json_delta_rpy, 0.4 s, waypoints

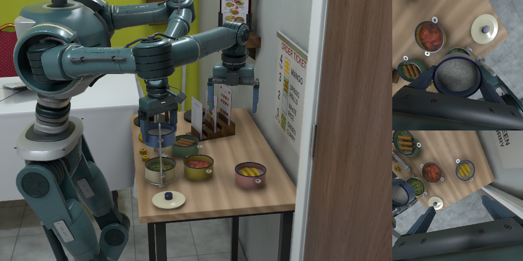R 519 -119 272, 0 1 -100, 99 -13 0, 110. L 302 -48 157, 0 0 -100, -73 -69 0, 96. Base. Camera 463 -1502 812, -3 91 -41, 100 3 -1

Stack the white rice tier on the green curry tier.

{"left": {"position": {"x": -0.8, "y": 0.4, "z": -69.4}, "rotation": {"roll": -0.1, "pitch": 0.1, "yaw": 0.1}, "grip": 0.78}}
